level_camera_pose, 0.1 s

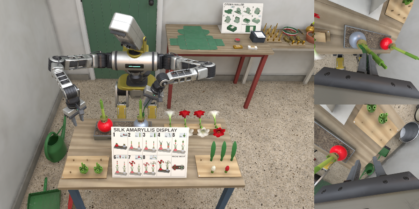R -403 996 915, 0 100 0, -59 0 -81, 36. L -37 995 1062, -44 90 -1, -90 -44 -2, 4. Base. Camera 1254, 2 68 73, 100 -3 0
R399749479500600500441500419036 L491749515456590499410456498004 B500500500

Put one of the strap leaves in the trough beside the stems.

L491752515456590499410456498000
